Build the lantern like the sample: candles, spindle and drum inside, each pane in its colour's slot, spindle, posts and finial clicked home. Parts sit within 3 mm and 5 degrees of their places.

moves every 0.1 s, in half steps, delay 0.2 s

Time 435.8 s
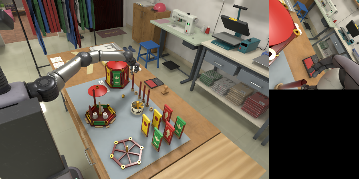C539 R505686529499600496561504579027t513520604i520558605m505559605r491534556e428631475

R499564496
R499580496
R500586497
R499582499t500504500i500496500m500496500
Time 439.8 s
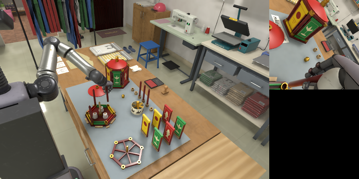C539 R460691476499600496561504579007t513525605i520543605m505545605r491536547e387610477

R500516500499500501500
R499530501496500501500
R499540501
R499538501
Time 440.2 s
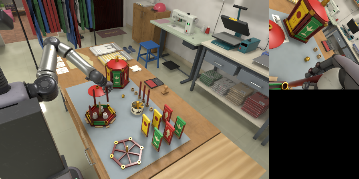C539 R460693476498600496561504579007t513525605i520543605m505545605r491536548e387611477

R500532500499500501500
R499530499
R499528499
R499530499
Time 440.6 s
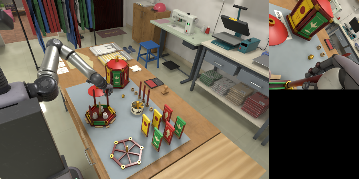C539 R460699476498600494561506579007t513525605i520543605m505545605r491536548e389614478

R499532499
R499536499e510530510
R499536499
R499534499t500510498
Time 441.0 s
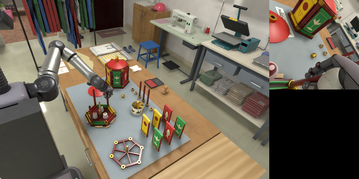C539 R460704476498600494561506579007t513525605i520543605m505545605r491536548e391617480

R499534499t500510497i498496498
Rt501512497m500495498r500500499
hold
Ri499496499
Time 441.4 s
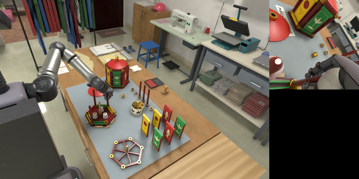C539 R460706476498600494562506579007t513524605i520542605m505544605r491536548e393619480

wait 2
R497520500t500506499i499498499m500498499
R497512500t499500500i500500499m500499500
R497504500t500498500i500502500m500502500
R497496500t500497500i500503500m500503500
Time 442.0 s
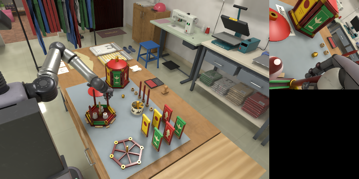C539 R460706476498600493562506579007t513524605i520543605m506544605r491536547e393619480

R499478499t500496500i500504500m500504500
R499454499t500493500i500512500m500512500r500499502
R497418497t500493499i500513500m500512500r500498505
R494392497t500496499r500498506e461438473
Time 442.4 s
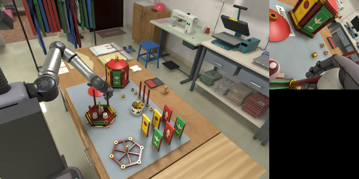C539 R460704476497600493561507579014t513520605i520546605m506548605r491536547e392618480

R497390497t500502499r500499505
R499400499t500505500r500500504
R504412502500502500500
R514418506500504500500r500500502
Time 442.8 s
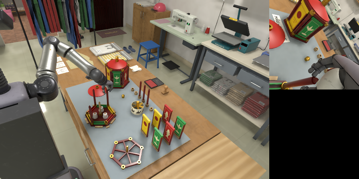C539 R460689476498600494561506579030t513516604i520558605m506559605r491534553e387610476

R546422523500508500500
R582428541501514499500
R617444561501520499500
R639464573501524499500
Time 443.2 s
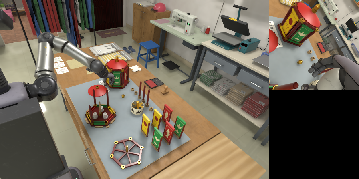C539 R464676478497600494563506577026t513520604i520558605m506559605r491534555e384603473

R649484577501526499500
R652500577503526497500
R652512577503528497500
R649526577503526497500
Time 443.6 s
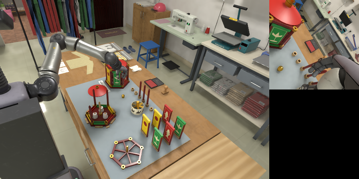C539 R486670489496600494573506568026t513520604i520558605m506559605r491534555e398605475

R639546573503526497500
R622564564503522497500
R586572545503516497500
R551566526
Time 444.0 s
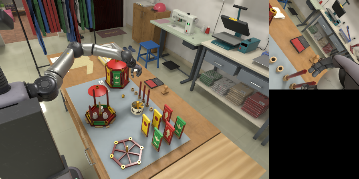C539 R509675502496600495582506557026t513520604i520558605m506559605r491534555e418616476

R521546511
R506524503501502499500
hold
hold
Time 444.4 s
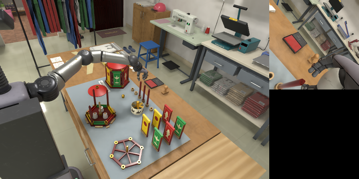C539 R519685506497600496585505553026t513520604i520558605m506559605r491534555e430627473

hold
hold
R496518498
R494538500
R494564500
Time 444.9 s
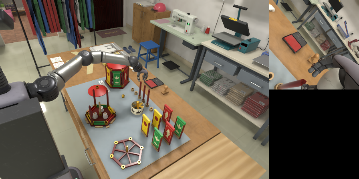C539 R519685507497600496585504552026t513520604i520558605m506559605r491534555e431627473

R497580500
R499588499
R499584499501500499500t500504500i500497500m499496500
R499568499t500505500i500496500m499495500
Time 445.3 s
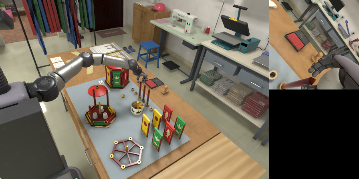C539 R518694507497600496585504552026t513520604i520558605m506559605r491534555e431631473

R497550497
R496530498t499504500i500496500m500495500
Rt499504500i500496500m500495500
Rt499499500i500496500
